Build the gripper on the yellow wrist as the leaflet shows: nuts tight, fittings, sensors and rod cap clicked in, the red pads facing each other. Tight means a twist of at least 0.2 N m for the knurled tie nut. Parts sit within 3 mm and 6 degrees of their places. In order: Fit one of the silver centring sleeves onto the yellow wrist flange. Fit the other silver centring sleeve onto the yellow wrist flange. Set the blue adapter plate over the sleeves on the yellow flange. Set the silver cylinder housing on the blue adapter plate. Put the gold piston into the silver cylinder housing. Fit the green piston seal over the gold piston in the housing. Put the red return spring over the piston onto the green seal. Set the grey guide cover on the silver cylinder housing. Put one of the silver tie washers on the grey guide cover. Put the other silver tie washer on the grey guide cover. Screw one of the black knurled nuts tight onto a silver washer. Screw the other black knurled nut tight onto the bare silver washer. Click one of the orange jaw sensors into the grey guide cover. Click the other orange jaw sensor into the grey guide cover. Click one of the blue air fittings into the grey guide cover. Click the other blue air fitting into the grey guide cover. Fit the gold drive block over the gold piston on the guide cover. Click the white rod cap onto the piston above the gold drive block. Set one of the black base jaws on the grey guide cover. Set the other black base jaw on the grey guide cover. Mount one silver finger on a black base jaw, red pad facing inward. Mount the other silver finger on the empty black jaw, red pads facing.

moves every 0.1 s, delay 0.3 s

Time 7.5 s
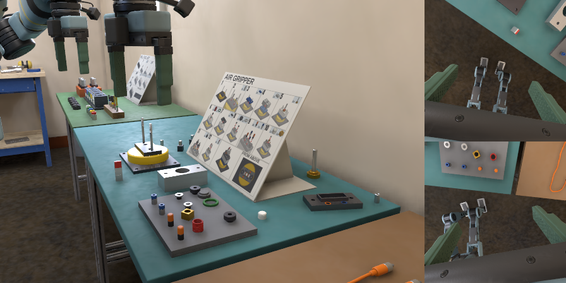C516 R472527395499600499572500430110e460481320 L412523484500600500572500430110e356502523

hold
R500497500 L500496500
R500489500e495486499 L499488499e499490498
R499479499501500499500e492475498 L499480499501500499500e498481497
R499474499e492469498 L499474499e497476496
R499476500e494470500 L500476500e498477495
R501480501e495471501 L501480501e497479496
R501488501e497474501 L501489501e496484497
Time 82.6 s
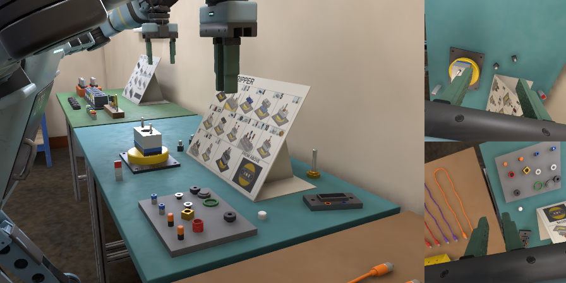C516 R506524398500600500460500592022e462492338 L455524571500600499590500544068e390499598

B500500501
B501499508
B502497520
B504495535
B506494547
B508493558
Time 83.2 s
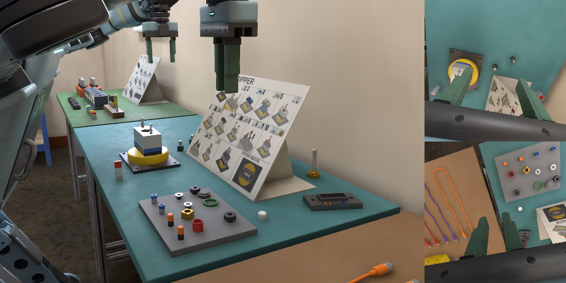C516 R507524400500600500459500591022e466492340 L454524572500600500589500545068e387498598

B509492565
B509491571
B509491571
B509492571
B508492567
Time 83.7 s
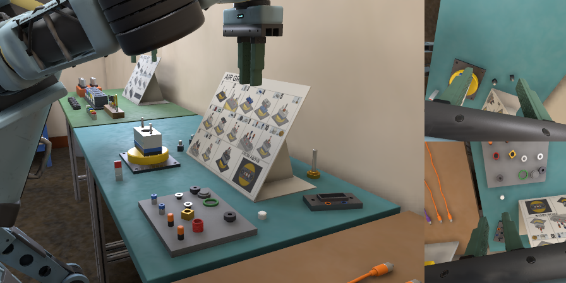C516 R519524423500600500443500582022e488492355 L435524583500600500579500561068e366498596

B507493560
B506494548
B505495536
B503497524
hold
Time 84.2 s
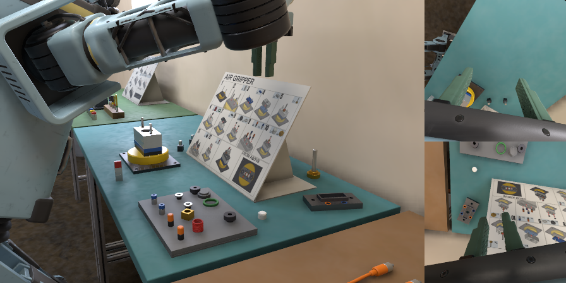C516 R528524458500600500424500564022e515492385 L406524591500600500561500579068e335498586

hold
hold
hold
hold
hold
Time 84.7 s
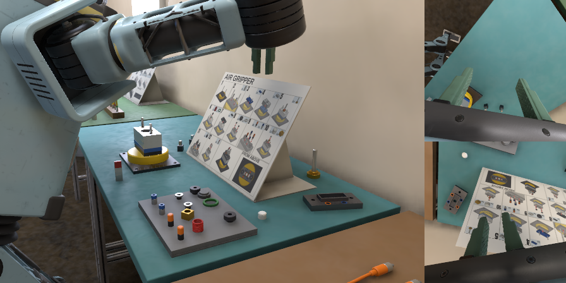C516 R529524468500600500419500559022e522492395 L397524592500600500555500584068e327498582

hold
R500500500500515500503
R500500500500532500500
R500500500500543501500
R500500500500549501500e499497499
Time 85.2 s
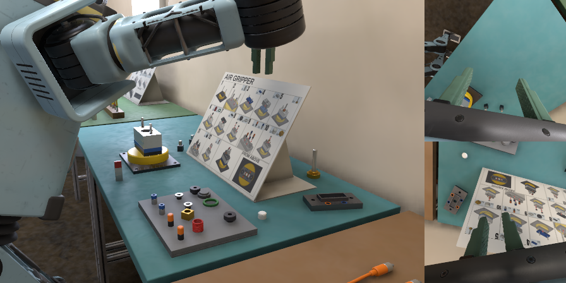C516 R529524468500600500419500559022e522492395 L397524592500600500555500584068e327498582

R500500500500552500500
R500500500500552500500
R500500500500552501500e499497499
R500500500500552501500
R500500500500553500500e499496500
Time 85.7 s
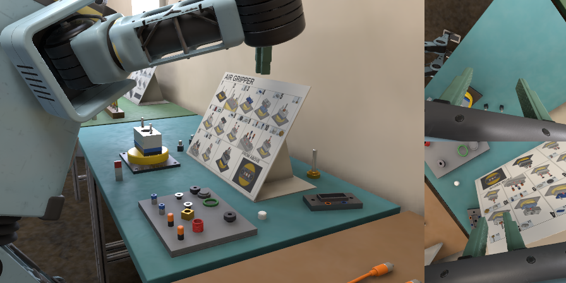C516 R529524468500600500486500599025e522491394 L397524592500600500555500584068e327498582

R500500500500553500500
R500499500500552501500e499496500
R500500500500552501500
R500500500500552501500
R500500500500552501500e499497500
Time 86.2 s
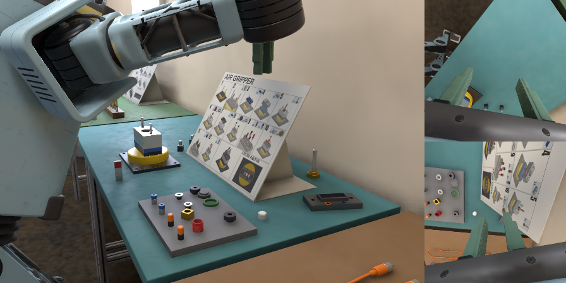C516 R529524468500600500582500558025e521490394 L397524592500600500555500584068e327498582

R500500500500553500500
R500500500500552500500e498494499
R500500500500551501500
R500500500500552501500
R500500500500552501500
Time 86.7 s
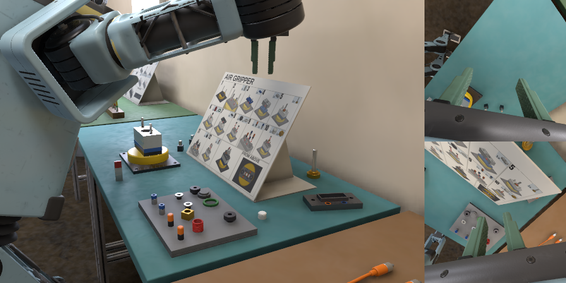C516 R529524468500600500596500472025e521489394 L397524592500600500555500584068e327498582

R500500500500552500500e498495498
R500500500500553500500
R500500500500551501500
R500500500500546501500
R502500501500538501500e499496501
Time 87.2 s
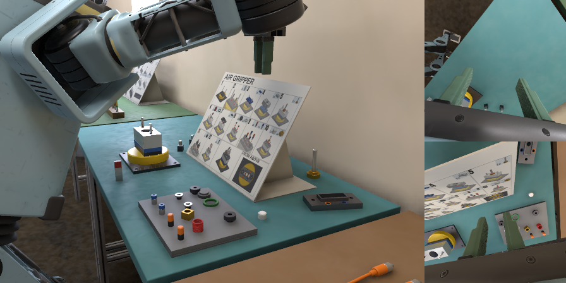C516 R529524468500600500529500404025e520486393 L397524592500600500555500584068e327498582

R510499505502524502500
R519498510503513505500
R527499514504510508500
R532500518506511510500
R532500518508511510500
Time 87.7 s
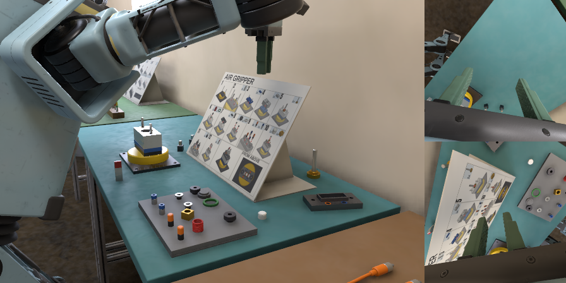C516 R532523470498600502454500411025e520485395 L397524592500600500555500584068e327498582

R530499517508512510500
R528500516509513509500e504502516
R528502516509513509500e503504515
R527506515510513509500e504506514
R526509515510512508500
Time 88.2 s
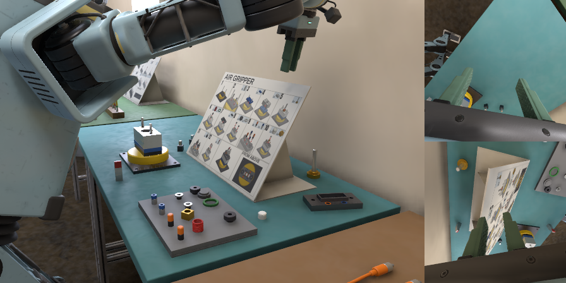C516 R548523479480597516435499424025e523486405 L397524592500600500555500584068e327498582

R524514514510513507500
R522519513511513507500
R519524512511513507500
R516529510512513506500
R512534508512513505500
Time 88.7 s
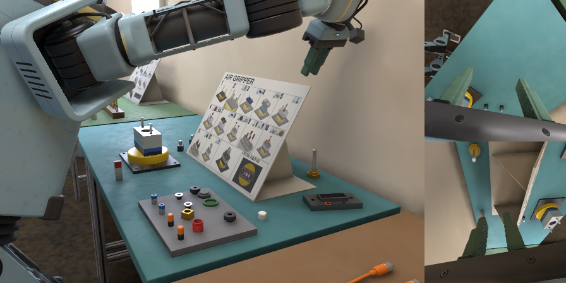C516 R561527487472589537420500440025e524490411 L397524592500600500555500584068e327498582

R509539506512512505500
R505545504509509504500e499522486
R503550502506506502500e499521491
R501548501e499520497
R500543500501501500500e500517502
